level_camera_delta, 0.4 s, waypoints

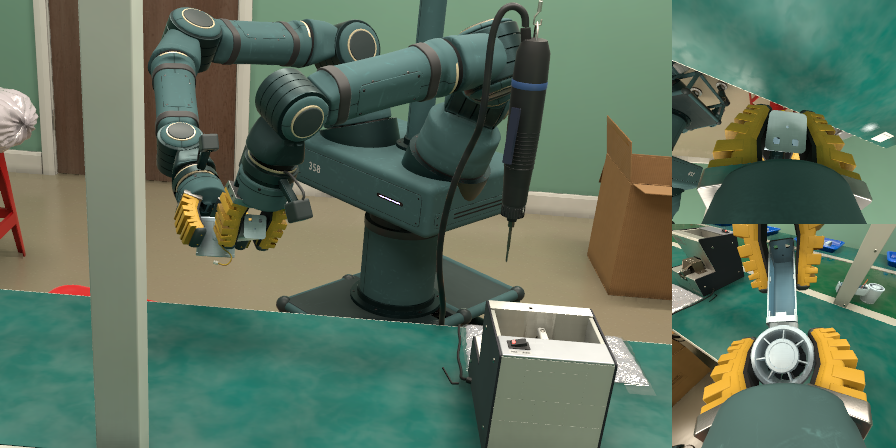R -128 490 1126, 42 34 -85, -84 -22 -50, 51. L -87 455 1052, -27 95 17, -89 -18 -41, 27. Camera 615, 3 38 93, 100 -7 0

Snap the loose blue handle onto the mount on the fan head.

R500500500500501500490 L497502500500500500478
